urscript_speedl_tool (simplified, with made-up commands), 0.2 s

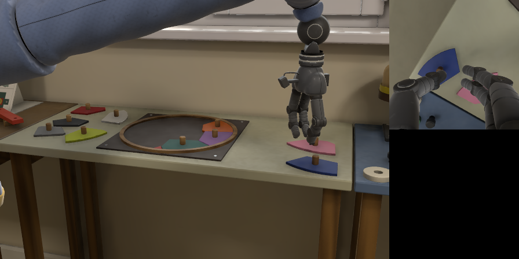R 283 380 1137, 0 100 2, -25 -2 97, 31, tips 0 -27 177, 15 26 178, -15 26 178. Base. Camera 455, -1 31 95, 100 2 0

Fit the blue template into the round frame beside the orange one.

speedl(in_tool([-0.054, -0.128, 0.007, 0.01, -0.02, 0.43]), a=5)
rq_move(204)
set_thumb([0.000, 0.000, 0.000])
set_index([0.000, 0.000, 0.000])
set_middle([0.000, 0.000, 0.000])
set_base([0.000, 0.000, 0.00])
